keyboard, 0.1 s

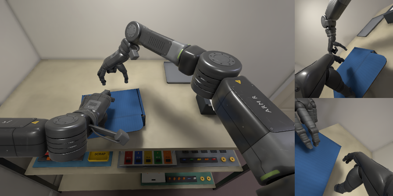R -132 415 485, -1 100 -3, -99 -1 -10, 80, tips 15 0 124, 24 94 125, 7 94 125, -10 40 66, -21 39 59. L -133 406 302, -8 93 36, -16 35 -92, 96, tips 16 13 123, 23 -103 125, 7 -106 125, -10 -40 66, -21 -39 60. Base. Head -13 42. Camera 524, 2 73 68, 100 -2 0

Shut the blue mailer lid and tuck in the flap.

R> a4 f14 s4
